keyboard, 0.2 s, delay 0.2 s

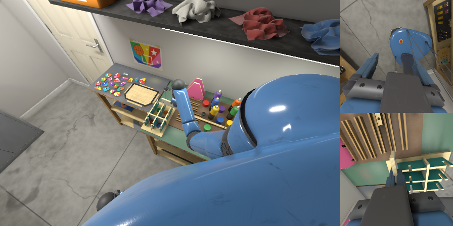R 42 728 528, -3 99 12, -41 10 -91, 8. L -261 856 -47, 0 100 0, 86 0 51, 94. Base. Head -28 58. Camera 1741, 0 85 53, 100 0 0

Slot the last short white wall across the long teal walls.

R> a32 f6 s2 k2 l1 x8
